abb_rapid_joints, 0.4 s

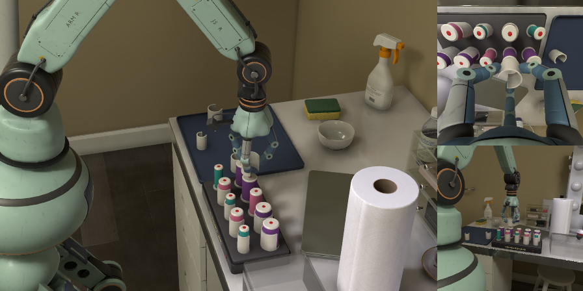R joints 13 25 111 3 37 -77, 431 -100 145, -1 0 -100, 47 88 0, 35, tips 0 -26 146, 22 13 146, -22 12 146. Torso joints 271. Base. Camera 88 -1325 1101, 17 79 -58, 98 -22 0
MoveAbsJ [12.6,24.7,110.7,2.8,37.2,-76.6], vmax, fine, tool0;
g_MoveTo 34.9;
Set_thumb [0.0,-25.8,146.0];
Set_index [21.9,12.9,145.9];
Set_middle [-21.9,12.3,146.1];
Set_torso [271.1];
Set_base [0.0,0.0,0.0];

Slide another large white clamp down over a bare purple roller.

MoveAbsJ [12.6,28.1,111.2,3.1,33.3,-77.0], vmax, fine, tool0;
g_MoveTo 20.1;
Set_thumb [0.0,-16.2,142.3];
Set_index [9.4,5.9,140.2];
Set_middle [-8.9,4.5,140.0];
Set_base [-0.1,0.0,0.0];
